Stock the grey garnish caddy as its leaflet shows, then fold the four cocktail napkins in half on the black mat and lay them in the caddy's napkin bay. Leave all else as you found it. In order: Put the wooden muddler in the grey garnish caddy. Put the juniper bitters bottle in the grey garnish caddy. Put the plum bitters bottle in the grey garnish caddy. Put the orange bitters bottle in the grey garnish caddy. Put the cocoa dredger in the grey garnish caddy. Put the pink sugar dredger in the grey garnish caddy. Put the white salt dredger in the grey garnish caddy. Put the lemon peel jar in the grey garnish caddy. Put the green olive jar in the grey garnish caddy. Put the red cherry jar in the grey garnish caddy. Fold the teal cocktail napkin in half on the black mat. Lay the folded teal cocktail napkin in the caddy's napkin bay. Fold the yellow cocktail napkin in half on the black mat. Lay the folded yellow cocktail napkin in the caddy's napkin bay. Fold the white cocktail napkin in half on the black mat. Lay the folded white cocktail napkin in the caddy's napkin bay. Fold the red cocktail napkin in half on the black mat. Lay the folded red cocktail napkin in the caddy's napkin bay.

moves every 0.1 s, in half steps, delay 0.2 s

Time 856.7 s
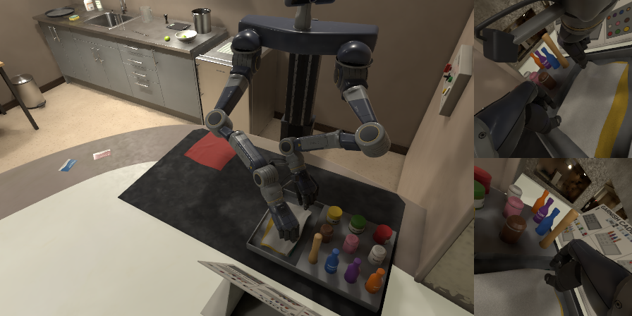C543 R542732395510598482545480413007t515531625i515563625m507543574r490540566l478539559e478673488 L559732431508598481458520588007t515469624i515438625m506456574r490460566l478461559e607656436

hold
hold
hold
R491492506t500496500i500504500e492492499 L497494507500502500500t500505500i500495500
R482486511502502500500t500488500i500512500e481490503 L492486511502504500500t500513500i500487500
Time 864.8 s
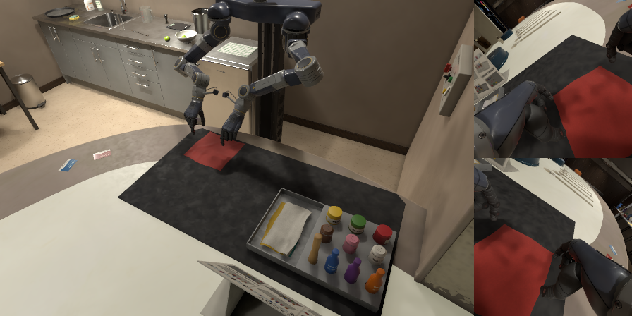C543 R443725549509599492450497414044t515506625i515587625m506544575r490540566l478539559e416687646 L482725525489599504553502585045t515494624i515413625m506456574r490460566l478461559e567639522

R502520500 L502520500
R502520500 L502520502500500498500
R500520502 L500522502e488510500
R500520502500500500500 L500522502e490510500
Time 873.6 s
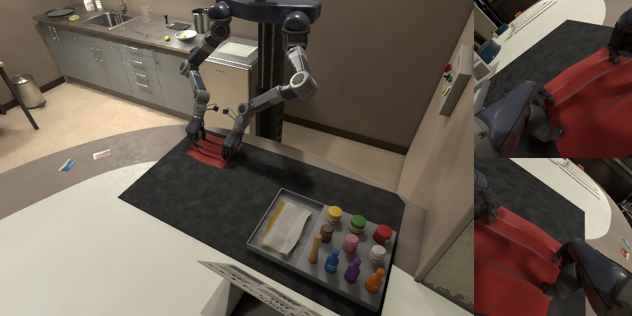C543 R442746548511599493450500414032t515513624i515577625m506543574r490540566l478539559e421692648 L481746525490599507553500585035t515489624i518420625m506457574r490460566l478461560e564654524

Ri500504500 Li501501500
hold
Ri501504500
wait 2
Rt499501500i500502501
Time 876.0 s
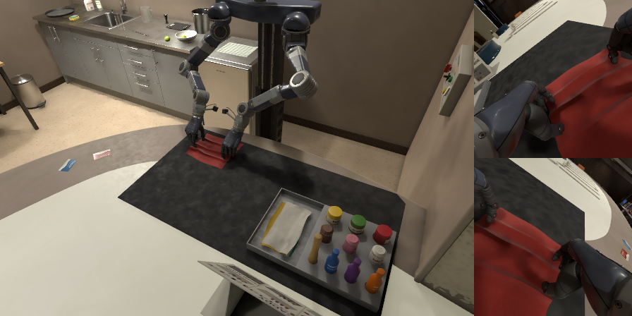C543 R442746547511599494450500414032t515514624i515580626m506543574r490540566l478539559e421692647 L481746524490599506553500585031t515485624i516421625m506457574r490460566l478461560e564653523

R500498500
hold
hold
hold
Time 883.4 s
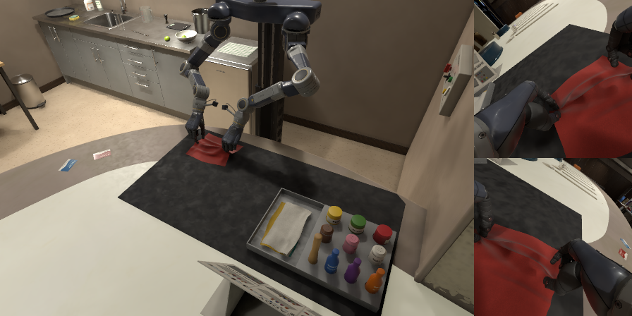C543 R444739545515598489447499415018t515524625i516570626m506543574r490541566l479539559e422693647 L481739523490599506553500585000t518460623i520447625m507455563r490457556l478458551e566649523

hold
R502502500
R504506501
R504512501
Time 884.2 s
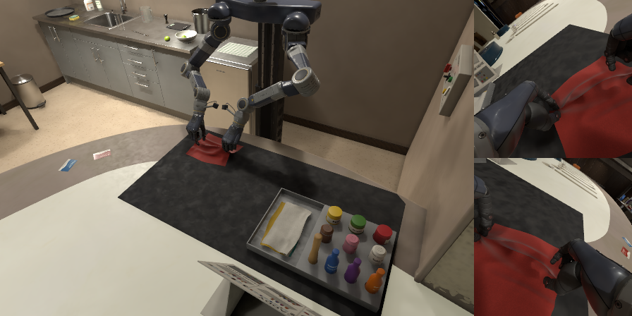C543 R445742544517598489446499416018t515524625i516570626m506543574r490541566l479539559e423694647 L481739523490599506553500585000t518460623i520447625m507455563r490457556l478458551e566649523

R502512502
R502510500
R502508500
R502504502
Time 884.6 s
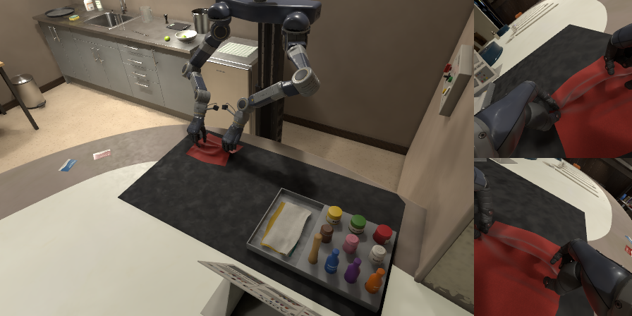C543 R445745544517598488446499416018t515524625i516570626m506543574r490541566l479539559e424695647 L481739523490599506553500585000t518460623i520447625m507455563r490457556l478458551e566649523

R502502502
R500500502
R500500502
hold
hold
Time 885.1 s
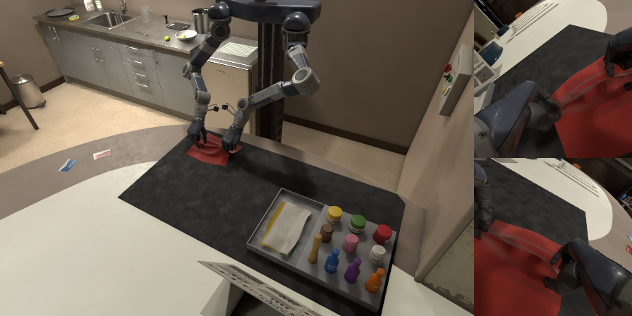C543 R445746544517598488446499416018t515524625i516570626m506543574r490541566l479539559e425695647 L481739523490599506553500585000t518460623i520447625m507455563r490457556l478458551e566649523

Rt500505500i500494500
Rt500506500
Rt500506500i500493500
Rt500505500i500493500
Rt500504500i500493500
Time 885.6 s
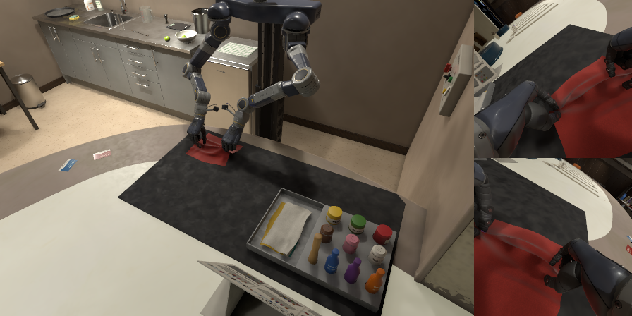C543 R445746544517598488446499416010t515529625i516564626m506543574r490541566l479539559e425695647 L481739523490599506553500585000t518460623i520447625m507455563r490457556l478458551e566649523

Rt500505500i501493500
Rt500505500i501493500
Rt500505500i501493499
Rt500505500i501493498
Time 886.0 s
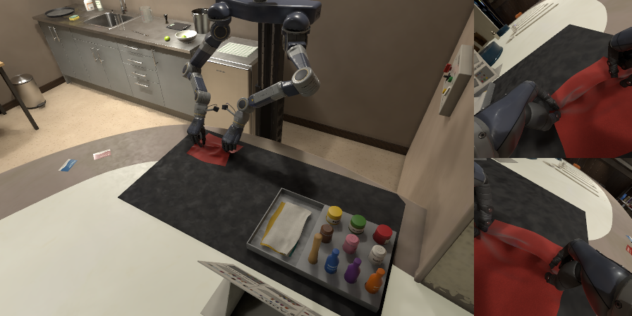C543 R445746544517598488446499416000t515535625i516555626m506543574r490541566l479539559e425695647 L481739523490599506553500585000t518460623i520447625m507455563r490457556l478458551e566649523

Rt500505499i501494498
Rt500507499
Ri500497499
Rt500509497i501493497m500500499
Rt501516494i502485494m500500497r500500497l500500498
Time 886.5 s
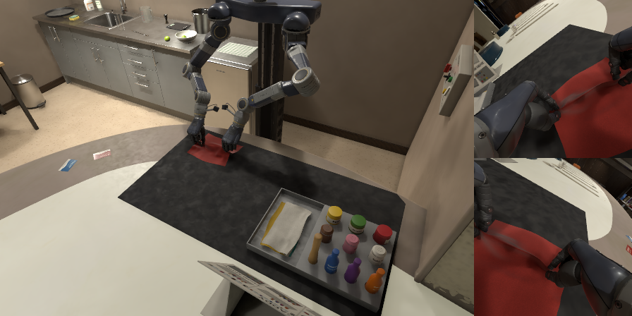C543 R445746544517598488446499416000t515538625i517552626m506543574r490541566l479539559e425695647 L481739523490599506553500585000t518460623i520447625m507455563r490457556l478458551e566649523

Rt502521491i504479491
Rt502521492m500500497r500500497l501500497
Rm500500497r500500497
Rm500500497l501501498
Rm500500497r500500497l500500498
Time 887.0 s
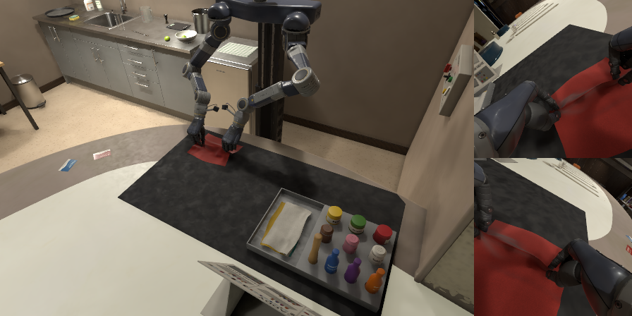C543 R445746544517598488446499416000t515538625i516552626m506543571r490541563l479539557e425695647 L481739523490599506553500585000t518460623i520447625m507455563r490457556l478458551e566649523

Rm500500497l500500498
Rm500500497r500501497l500500498
Rm500500497l500501498
Rm500500497r500501498l500501498
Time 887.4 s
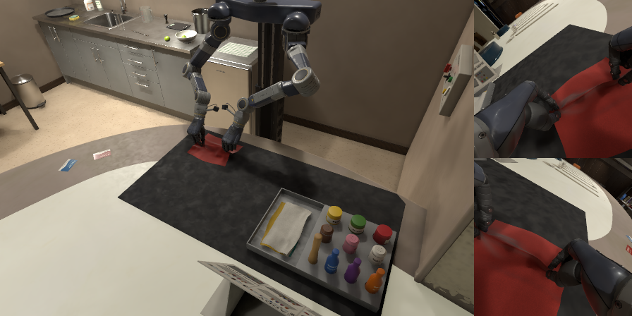C543 R445746544517598488446499416000t515538625i516552626m507544567r490540559l479540554e425695647 L481739523490599506553500585000t518460623i520447625m507455563r490457556l478458551e566649523

Rm500501498
R502496502r499501499l500501499 L502498502
R502494502m500501499l500501499 L502496502
R502490502500498500500r500501499e489490494 L502494502500500502500
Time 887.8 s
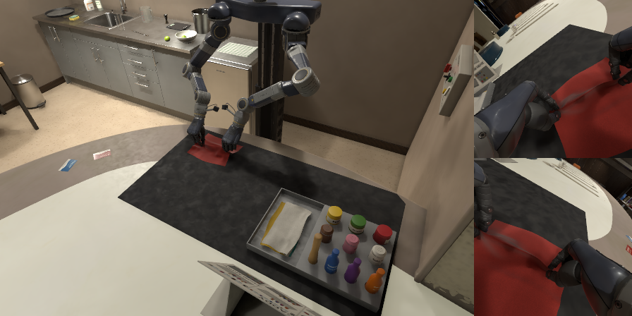C543 R445746544517598488446499416000t515538625i516552626m507544563r490541557l478541552e425695647 L481739523490599506553500585000t518460623i520447625m507455563r490457556l478458551e566649523

R502484502r500501499 L500492502501498504500
R502480502500496502500 L500490502
R502476500500496502500 L502490502502498502500
R502472500500496500500 L502488502501498504500
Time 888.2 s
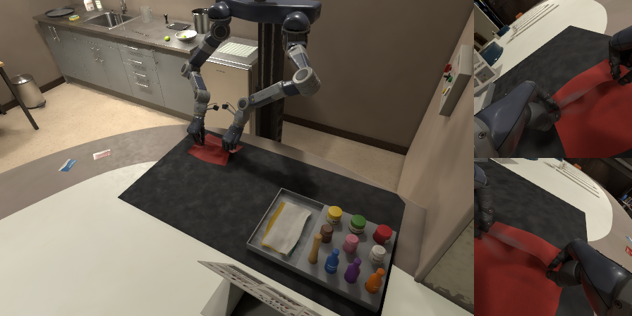C543 R445743544517598489447499415000t515538625i516552626m507545563r490543556l478542551e423693647 L481738523488599507553500585000t518460623i520447625m507455563r490457556l478458551e567649523

R502470502502496500500 L501486504501498506500e508494500
R502468502500494502500 L501486504503498507500
R500466502500494502500 L502484502503496505500
R502464502 L502474502
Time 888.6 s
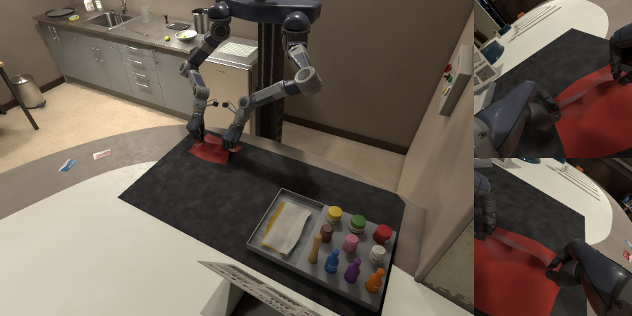C543 R445737544516598490450499413000t515538625i516552626m507545563r490543556l478542551e420691646 L481735524485599508551501586000t518460623i520447625m507455563r490457556l478458551e569648523

R502462500 L502466502
R502460500e484484487 L500460502
R500458500e480480486 L500458500
R498458500 L500458500
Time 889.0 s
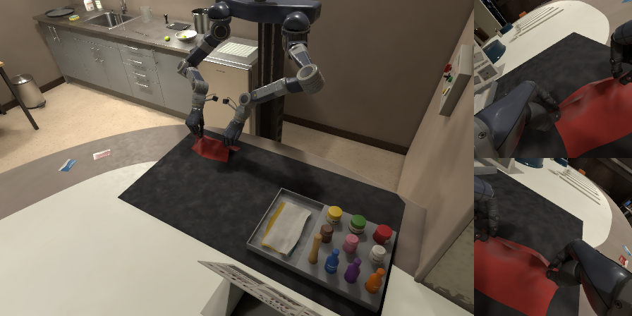C543 R445730544516598490452499412000t515538625i516552626m507545563r490543556l478542551e418688644 L481730524483598509550501587000t518460623i520447625m507455563r490457556l478458551e571644522

R498458498 L498458498e498462498
R498460498 L498460498e498464498
R499464496e490492490 L496464497e500470500
R499468496e489486484 L497468495e500474500
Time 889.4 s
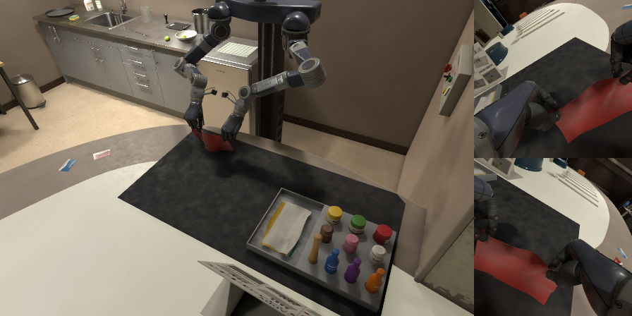C543 R445721543516598490452499412000t515538625i516552626m507545563r490543556l478542551e415685641 L480720523483598508550501587000t518460623i520447625m507455563r490457556l478458551e571636522

R499470496 L499472496e502476500
R498478498 L498478498e502486500
R498484498 L498484498e500488500
R500490500 L500490498e500490500
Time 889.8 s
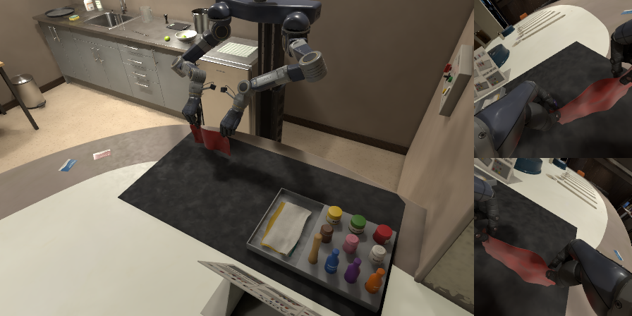C543 R444715542516598490452499412000t515538625i516552626m507545563r490543556l478542551e413683639 L479715522483598509550501587000t518460623i520447625m507455563r490457556l478458551e571632522

R500494500 L500494500e498492500
hold
hold
hold
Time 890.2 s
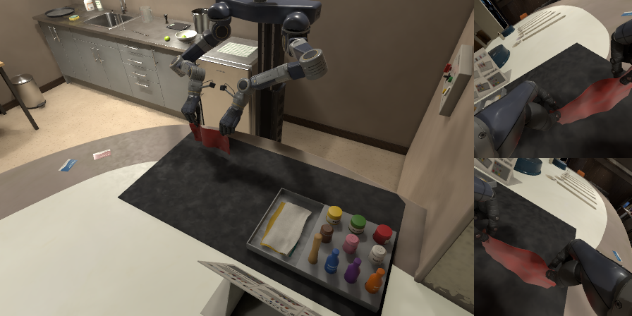C543 R444712541516598490452499412000t515538625i516552626m507545563r490543556l478542551e412681638 L479712521483598509550501587000t518460623i520447625m507455563r490457556l478458551e571630522

hold
hold
hold
hold
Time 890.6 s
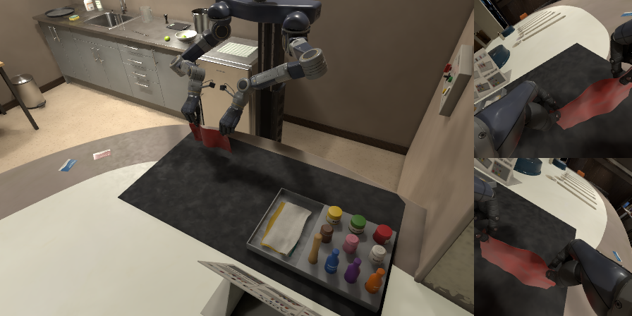C543 R444712541516598490452499412000t515538625i516552626m507545563r490543556l478542551e412681638 L479712521483598509550501587000t518460623i520447625m507455563r490457556l478458551e571630522

hold
hold
hold
hold
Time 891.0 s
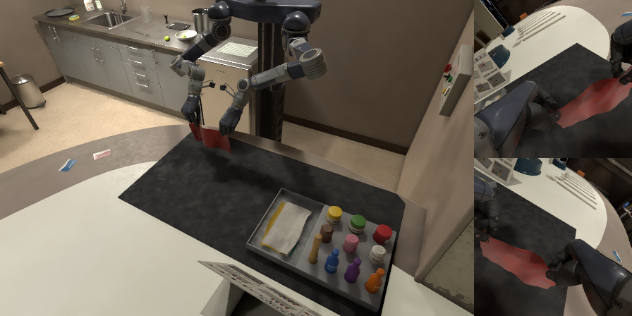C543 R444712541516598490452499412000t515538625i516552626m507545563r490543556l478542551e412681638 L479712521483598509550501587000t518460623i520447625m507455563r490457556l478458551e571630522

hold
hold
hold
hold
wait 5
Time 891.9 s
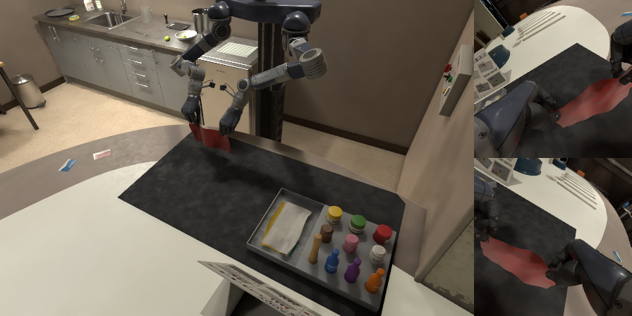C543 R444712541516598490452499412000t515538625i516552626m507545563r490543556l478542551e412681638 L479712521483598509550501587000t518460623i520447625m507455563r490457556l478458551e571630522

hold
hold
hold
hold
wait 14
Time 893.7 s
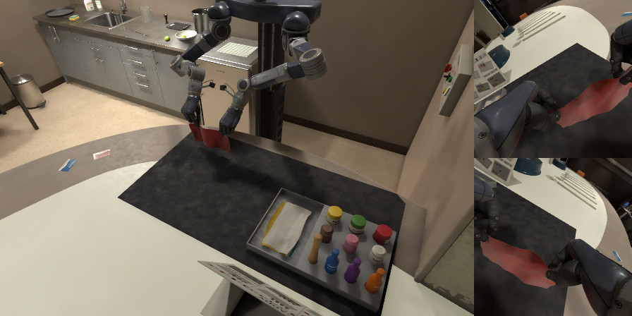C543 R444712541516598490452499412000t515538625i516552626m507545563r490543556l478542551e412681638 L479712521483598509550501587000t518460623i520447625m507455563r490457556l478458551e571630522

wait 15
R500502500 L502502500
R498504500 L500504498
R496508497 L501508496498500500500
R493512495500500502500 L499512494
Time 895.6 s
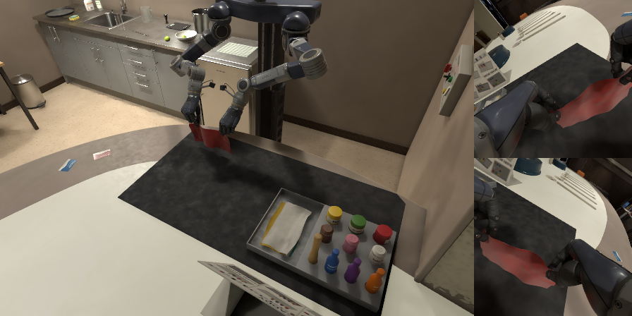C543 R444713541516598490452499412000t515538625i516552626m507545563r490543556l478542551e412681638 L479712521483598509550501587000t518460623i520447625m507455563r490457556l478458551e571630522

R493514495 L498516491
R493516493 L496516489498500502500
R494518489 L496518489
R492520486 L494520487
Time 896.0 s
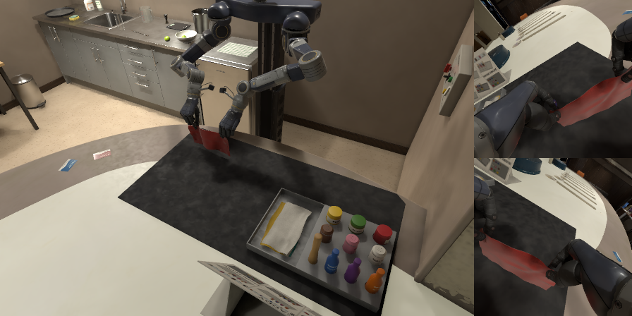C543 R442715540515598490452498412000t515538625i516552626m507545563r490543556l478542551e413682638 L478715519484598508550501587000t518460623i520447625m507455563r490457556l478458551e571632522

R491520484 L491522482
R489522482 L489524482
R488524479 L487524481e482512499
R488526477498500502500 L488524479
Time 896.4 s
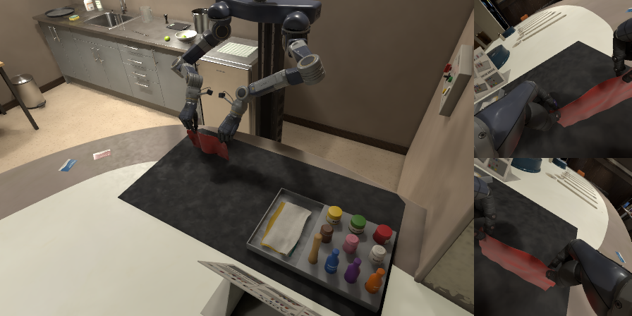C543 R440720536515598490452499412000t515538625i516552626m507545563r490543556l478542551e414683637 L477720515483598507550502587000t518460623i520447625m507455563r490457556l478458551e569636522

R488524479 L488524477
R488524479 L490524480
R490524478e501494482 L490524478
R488524477 L488524477
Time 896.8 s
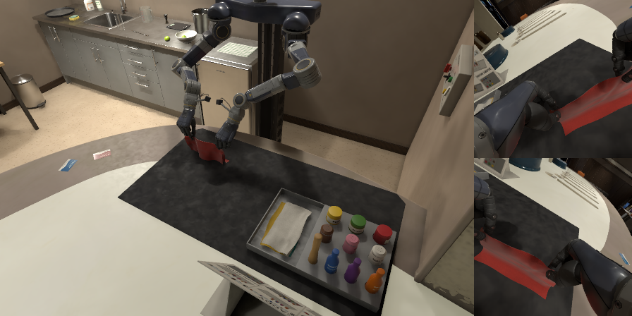C543 R437726531515598489452498412000t515538625i516552626m507545563r490543556l478542551e415684633 L473726510483598507550502586000t518460623i520447625m507455563r490457556l478458551e565641522

R486524477 L486524477
R486524477 L488524477
R488524477 L488524477e477510502
R490522480 L488522479
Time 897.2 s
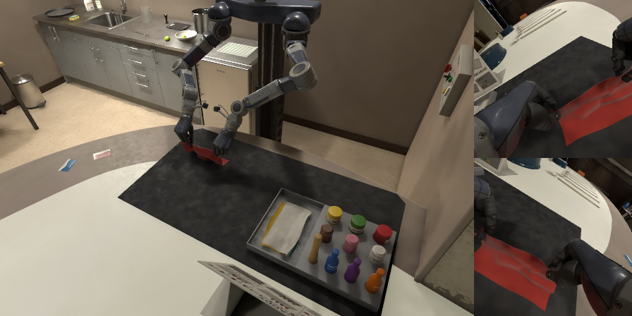C543 R434731526515598490452498412000t515538625i516552626m507545563r490543556l478542551e415683630 L471731505483598507550502586000t518460623i520447625m507455563r490457556l478458551e562644522

R490522480 L490522480
R488522479498500502500 L490522480498500502500
R489520482 L489520482
R491518484498500502500 L491518484498500502500
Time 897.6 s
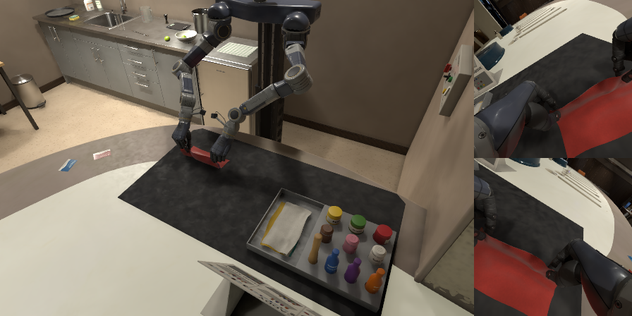C543 R431737520515598489452498412000t515538625i516552626m507545563r490543556l478542551e417683625 L468737499483598507550502586000t518460623i520447625m507455563r490457556l478458551e557648523

R492514486496500501500 L493514484496500501500
R494512489496500501500 L494512487496500501500
R494512489495500503500 L492512488495500503500
R492512488493500503500 L492512488495500505500
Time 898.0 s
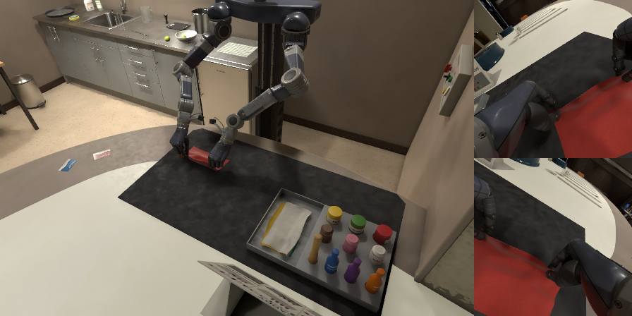C543 R429741516514598488452496412000t515538625i516552626m507545563r490543556l478542551e418683623 L466741495482598505550504586000t518460623i520447625m507455563r490457556l478458551e555650523

R494510489493500503500 L496510491495500503500
R496508491495500503500 L498508491493500503500
R499504496495500503500 L497506495
R498502498 L498502498498500502500
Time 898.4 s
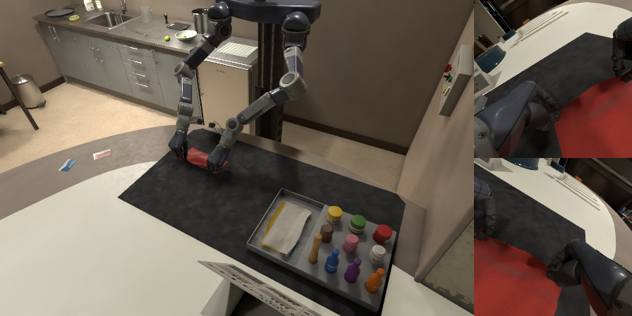C543 R427744513512598484453491412000t515538625i516552626m507545563r490543556l478542551e420684622 L463744492480598502550509586000t518460623i520447625m507455563r490457556l478458551e554655525

R500500500
hold
hold
R501496504t502518493i503483493m500500501r500500501l500500501 L501498504498498500500t499487495i499513494m500500501r500500501
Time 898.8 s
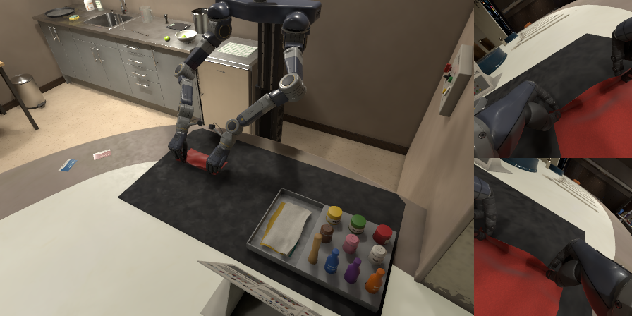C543 R426745512511598482453489413000t515538625i516552626m507545563r490543556l478542551e421685622 L463745491479598500550511586000t518460623i520447625m507455563r490457556l478458551e554656525

R501494506500502502500t501505497i501496498m500499505r500498503 L499496506t498498499i498503498m500501505r500501504l500500502e490494500
R500494508t500491499i498512500m500499509r500499505l501499504 L499494508498500500500t498511500i497489500m500502510r500502509l501503505e492492499
R500494508498500502500t500486500i497519500m500501507r500499505l501498505e495498503 L501492506496500501500t498516501i496484501m500500508r500501506l501503507
R499496508495500503500t500485501i498518500m500500506r500499504e495498505 L501494504t499516501i497483501m500500506
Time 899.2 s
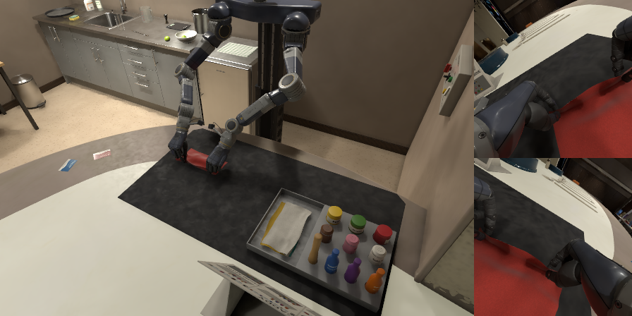C543 R426744512510598482452489413000t515537624i517554625m507544568r490541559l478541553e421685622 L463744492479598499550511586000t516462623i518445624m507456568r490459560l478459553e553655525

R499496506495500503500t500492500i499509499m500500502r500500502e499502506 L501496504495500503500t499508501i498492501r500500502l500500504
R499502506495500503500i500502500m500500502r500500502l500500502 L501500504495500503500t500502500l500500502
R499502504m500499501r500500502 L503504505
R502504502i500499500r500500502l500500502 L502506502498500502500r500501501
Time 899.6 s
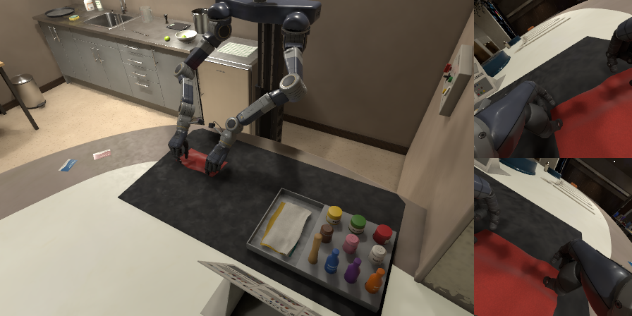C543 R426744513508597479452485413019t515524624i515571625m507544573r490541563l478540557e420686625 L462744492478597496550515586019t515477624i515429626m507456574r490459565l479461560e555657525

R502506502r500500502 L502504500
L502502502
Rr500499501l501499501
hold
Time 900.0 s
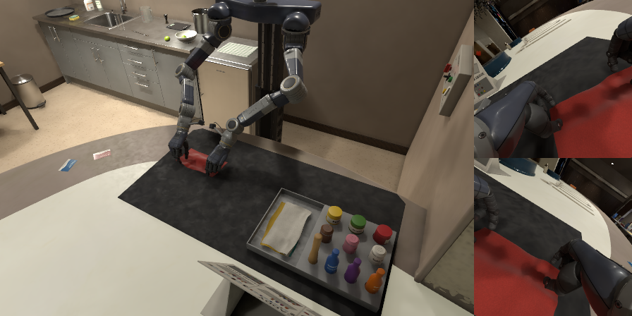C543 R426745513508597478452484413018t515524624i515570625m507543574r490541565l478540559e421687625 L463745492477597495549516585018t515476624i515429626m507456574r490460566l479461560e555659525

hold
R502500502 L502500502
R502502502 L502502502
R502504502 L502502502
R500506502
Rt500502500i500498500 L502502502
